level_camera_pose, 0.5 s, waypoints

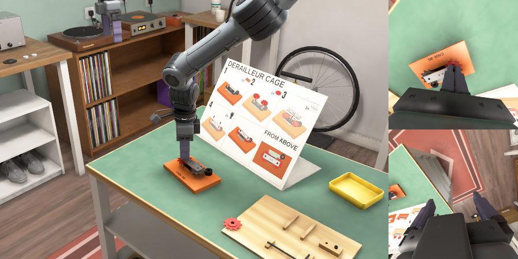R -292 363 1345, 0 100 0, -51 0 86, 94. L -27 636 987, 0 100 0, -4 0 100, 6. Base. Camera 1539, 0 49 87, 100 0 0
R427591586500600500449500586094 L493659497500600500496500600006 B500500500

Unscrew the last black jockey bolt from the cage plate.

L493659497500600500406500535000
